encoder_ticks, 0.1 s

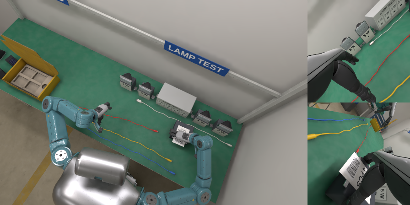R joints 74 53 -32 100 98 -89 -61, 570 -257 59, 24 2 -97, -7 100 1, 96, tips 15 -20 119, 21 113 118, 4 112 122. L joints 102 51 -45 144 80 -115 80, 448 201 147, -3 0 -100, -100 0 3, 96, tips 15 12 123, 21 -106 124, 4 -106 125. Torso joints 87. Base. Camera 238 -148 1289, 34 11 -93, 45 -89 6
2894,2649,1686,3190,3164,1038,1359,96,15,-20,119,21,113,118,4,112,122,3214,2627,1533,3684,2955,738,2958,96,15,12,123,21,-106,124,4,-106,125,87,0,0,2048

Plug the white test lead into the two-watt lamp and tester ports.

2891,2651,1686,3192,3159,1041,1360,96,16,7,126,21,92,124,4,92,124,3215,2625,1532,3683,2955,737,2959,96,15,12,123,21,-106,124,4,-106,125,87,0,0,2048
